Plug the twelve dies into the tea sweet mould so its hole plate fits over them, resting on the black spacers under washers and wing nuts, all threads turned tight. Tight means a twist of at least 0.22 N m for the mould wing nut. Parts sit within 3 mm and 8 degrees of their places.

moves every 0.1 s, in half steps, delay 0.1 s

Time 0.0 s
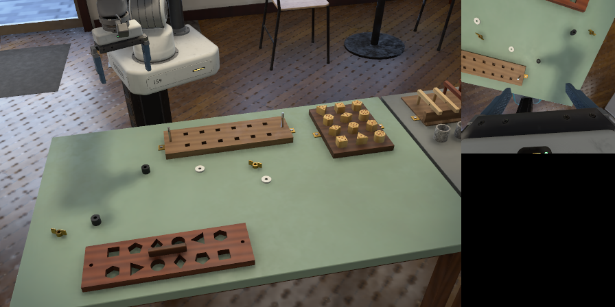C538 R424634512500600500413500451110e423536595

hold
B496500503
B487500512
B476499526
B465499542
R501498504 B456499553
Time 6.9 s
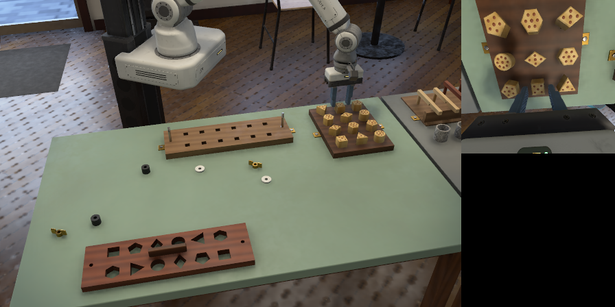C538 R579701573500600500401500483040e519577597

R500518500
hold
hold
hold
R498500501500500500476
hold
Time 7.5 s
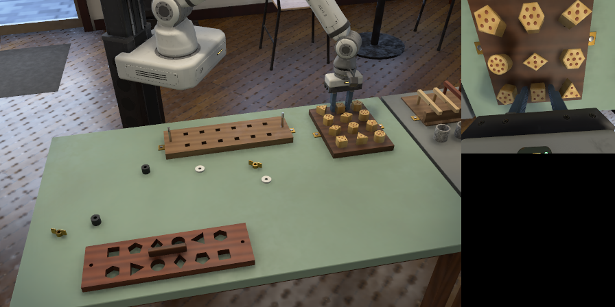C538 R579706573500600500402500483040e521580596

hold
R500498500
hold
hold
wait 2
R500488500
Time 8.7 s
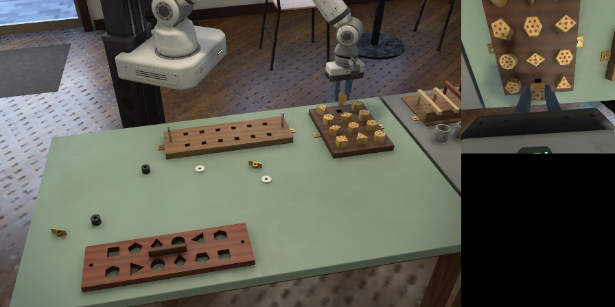C538 R579693572500600500402500483026e517574598

R421460461
R407482455
R402496452
R402500452
R402498452
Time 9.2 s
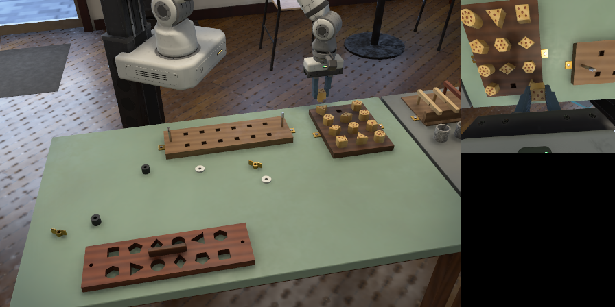C538 R557686562500600501402500483026e503562594

R402498452
R402498452
R402500452
R402502452
R405506453
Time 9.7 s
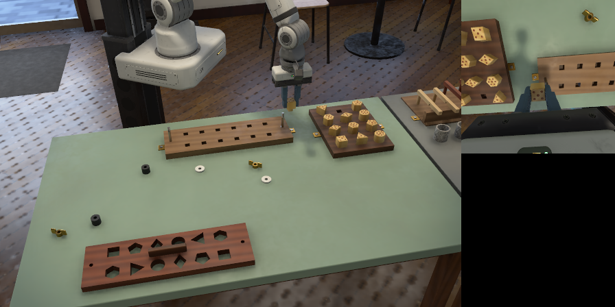C538 R532686550500600501402500483026e491555588

R420524461
R447552476498498501500
R474564489
R493556496
R498534499
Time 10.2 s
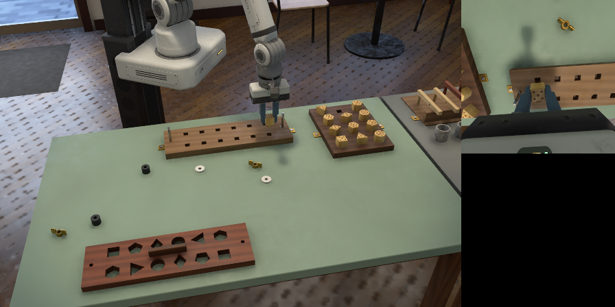C538 R518696543500600500402500482026e486558579

R500516500
hold
hold
hold
R502508499500504500500
R504518499
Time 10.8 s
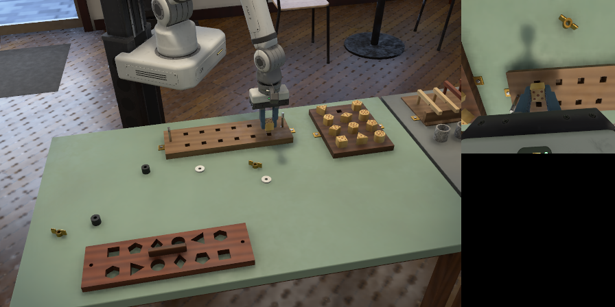C538 R518700543500600500402500482026e488560577

R504524499500504500500
R502520499
R498518501
R498518501
hold
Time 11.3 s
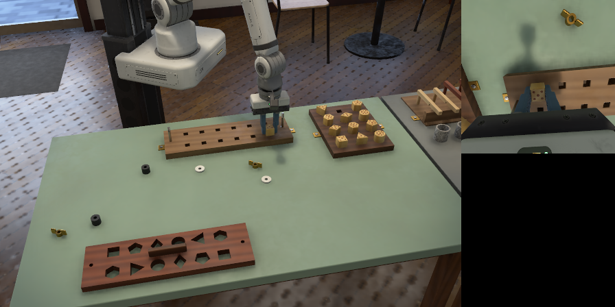C538 R518705542500600500401500484026e490564574

R500504500
hold
hold
R500504500500500500514
hold
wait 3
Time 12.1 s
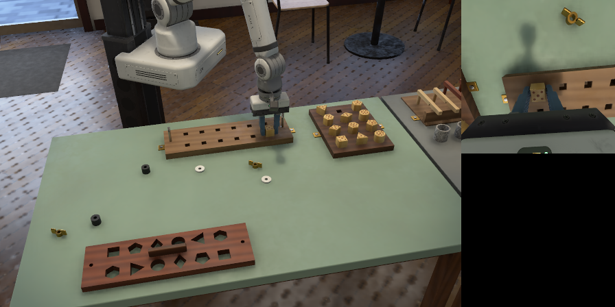C538 R518706542500600500401500484036e491565574

hold
R500486500
R500464500
R509440503
R529424506
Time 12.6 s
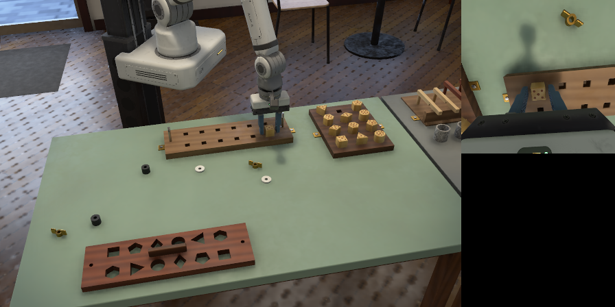C538 R518703542500600500401500484040e489563575

R558434512
R587462520
R608490526
R616500526
R614502526502498499500
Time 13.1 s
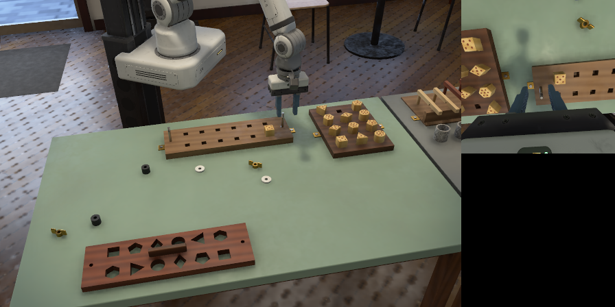C538 R535691546500600500401500484040e493559584

R614500526
R614500526
R614500526
R614500526
R614502526
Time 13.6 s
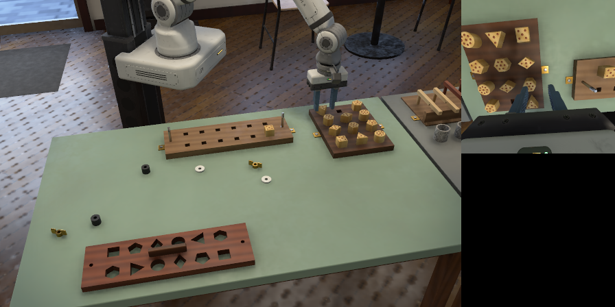C538 R564691553499600500401500483040e507569588

R614504526
R611508527
R592526522
R563558515
R531572507
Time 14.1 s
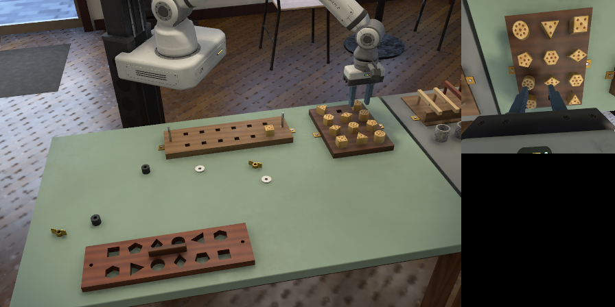C538 R592693559499600500401500483040e522585592

R511564501
R502540499
hold
R498504501
hold
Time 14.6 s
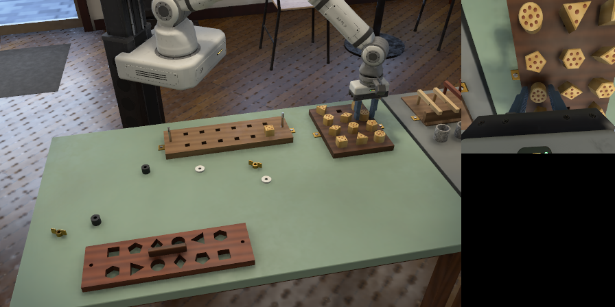C538 R597706560500600500401500483040e527595591

hold
R500498500500500500481
hold
hold
R500500500
hold
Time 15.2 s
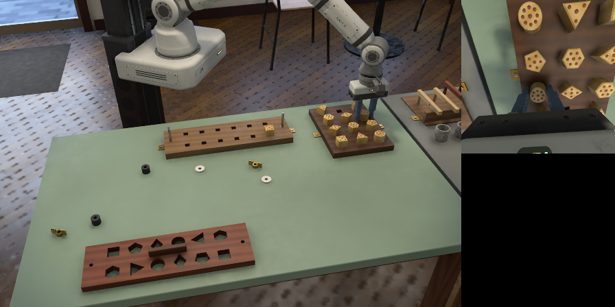C538 R596706560500600500401500483032e526595591

hold
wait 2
R500488500
R500466500
R498438499
R493416498
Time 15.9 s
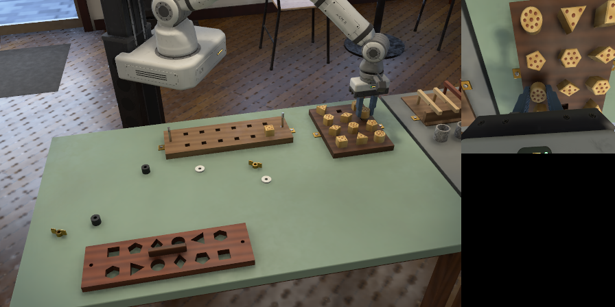C538 R596701560500600500401500483031e526593591

R472416496
R434438497
R404466493
R391484491
R389494491
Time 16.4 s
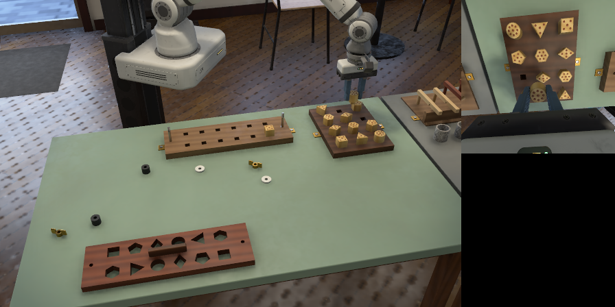C538 R582686559501600500401501483031e516576593

R387498492
R385498493
R385500493
R387500492
R387498492
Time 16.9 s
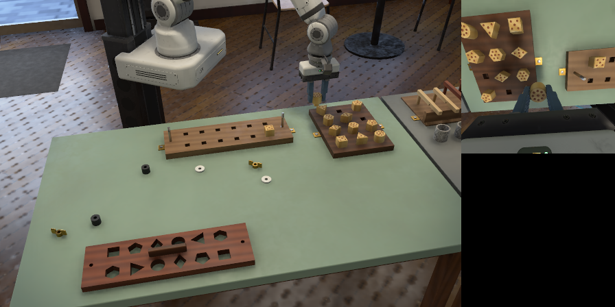C538 R553686557501600500401501483031e501561591

R387498492
R387498492
R387498492
R386498490
R386500490
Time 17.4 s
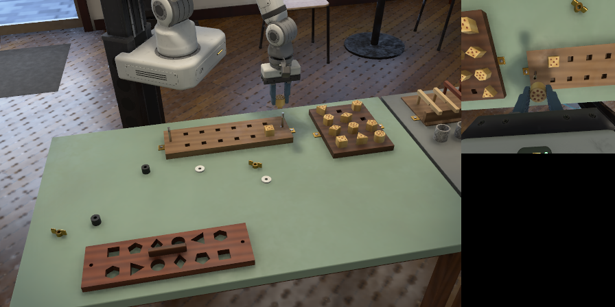C538 R524686555501600501401501483031e486552590

R389500491499500502500
R389502491
R389506491
R408526492
R441556497
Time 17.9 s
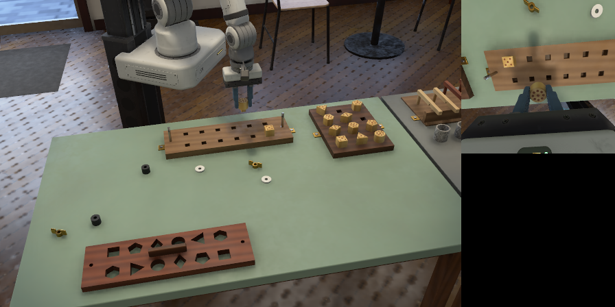C538 R496687553500600500401500483031e472546588

R472570498
R491562498
R496538501
R499516502
R500504500
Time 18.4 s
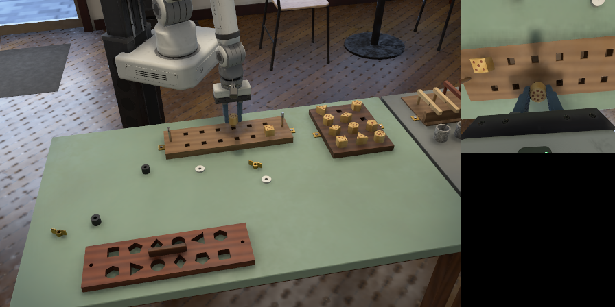C538 R490701553499600500401499483031e475554577

hold
hold
R500510500
R501522502
R501528502
R501524502
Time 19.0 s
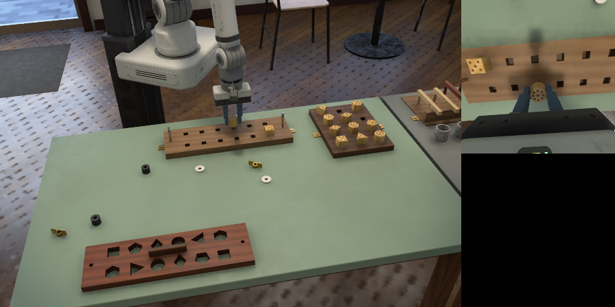C538 R490703553500600500401500483031e476556575

R500516500
hold
hold
R500504500500500500510
hold
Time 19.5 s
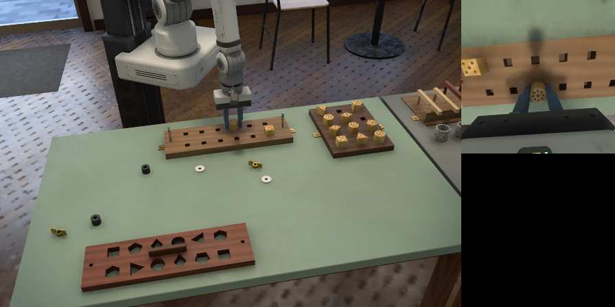C538 R490706553500600500401500483031e478558573

hold
hold
hold
hold
R500486500
R500466500
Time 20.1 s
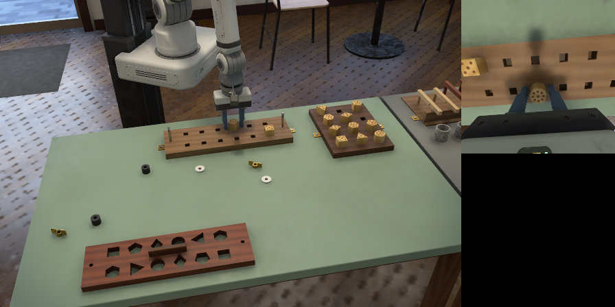C538 R490706553500600500401500483041e478558572

R506444498500492500500
R515430495500476500500
R537438491500466500500
R561460486500462500500
R584482479500460500500
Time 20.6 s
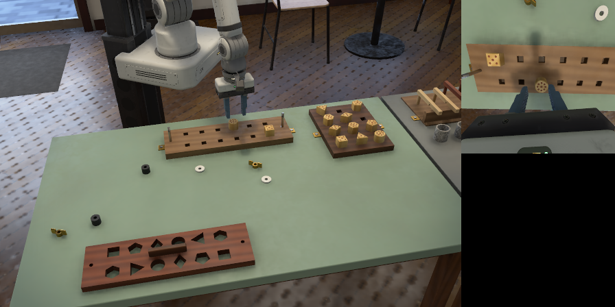C538 R494693552500600500405500470041e473550582

R597494475502460499500
R601498476502460499500
R603500475500462500500
R603502475499462498500
R603502475499460498500
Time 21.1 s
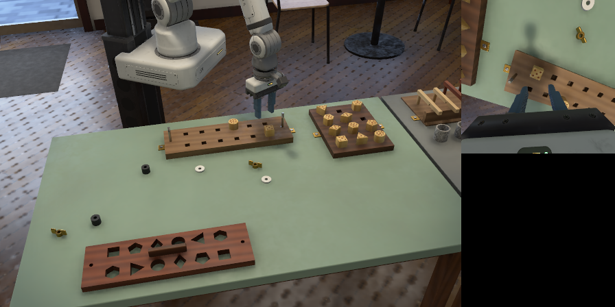C538 R517691546499600500421500439041e484554583

R603500475500460500500
R603500475500460500500
R603500475499462498500
R603500475499462498500
R603500475499462498500
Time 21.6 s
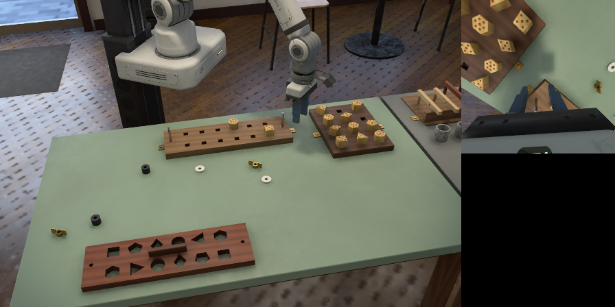C538 R544691540500600500447500415041e497564581

R603502475500460500500
R603500475500460500500
R603500475499460498500
R598504477499462498500
R590512479499462498500
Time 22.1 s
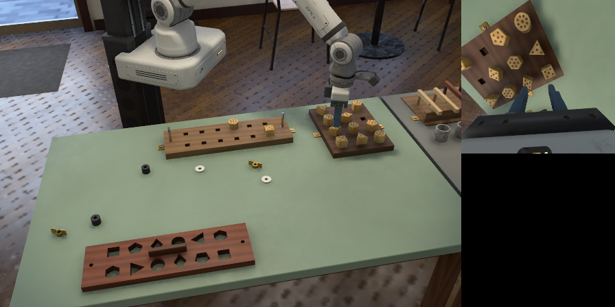C538 R571691533499600500479500402041e510579578

R572532483500462500500
R547556488500462500500
R521566494499468498500
R508558498499478498500
R500538500499490498500
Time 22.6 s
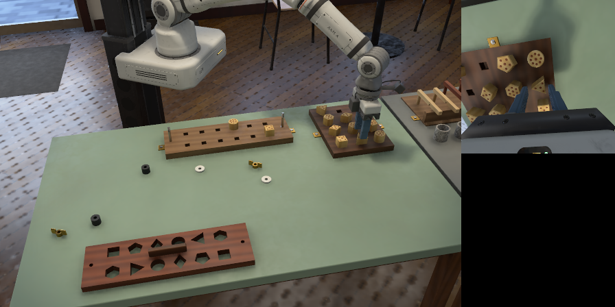C538 R586701529499600500512501401041e519599576

hold
hold
R500498500500500500500
hold
hold
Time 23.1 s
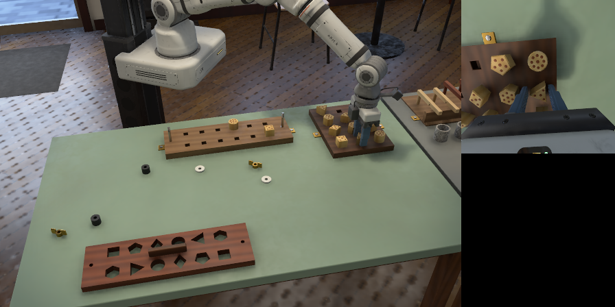C538 R587705529500600500517500401041e520602575

R500498500500500500480
hold
hold
hold
hold
